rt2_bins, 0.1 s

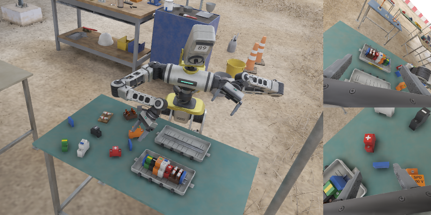R 500 -186 98, 39 -44 -81, -75 -66 0, 72. L 376 215 311, 83 -35 -43, -18 -91 38, 110. Base. Camera 1573 79 1067, -81 -12 -58, -23 97 12

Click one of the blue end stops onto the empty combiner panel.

0 129 126 122 128 128 119 89 128 128 128 128 128 128 0 128 128 128
